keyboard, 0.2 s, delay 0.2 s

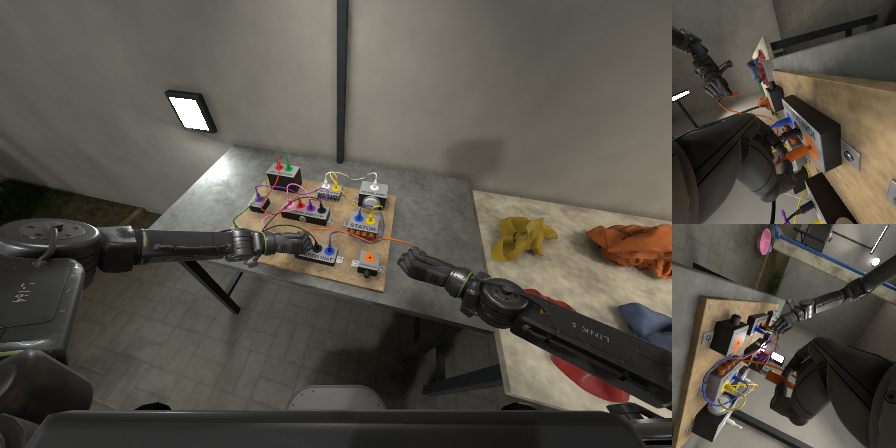R 184 474 302, -11 33 94, -99 -4 -10, 1, tips 15 29 90, 15 47 91, 5 37 52, -9 36 47, -18 35 43. L -94 563 412, 37 47 80, -90 -1 43, 1, tips 14 -28 90, 15 -47 92, 6 -37 56, -8 -33 50, -18 -33 45. Base. Head 0 50. Camera 622, 0 77 64, 100 0 0

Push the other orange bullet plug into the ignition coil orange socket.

R> x1 L> z6 index 0 -3 0 little 0 0 1
